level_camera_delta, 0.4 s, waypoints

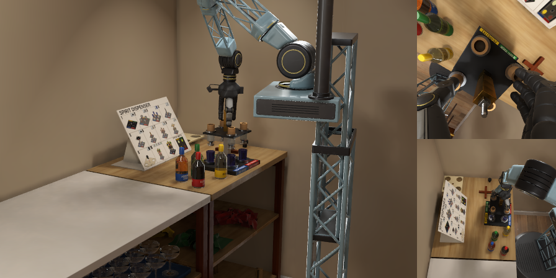R 93 604 2799, -3 100 1, -2 -1 100, 119, tips 0 -72 176, 30 69 178, 0 70 178, -30 69 179. Base. Camera 827, 0 24 97, 100 -1 0

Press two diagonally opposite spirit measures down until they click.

R500508499500500500499t500500500i500500500m500499500r500500500 B500500500
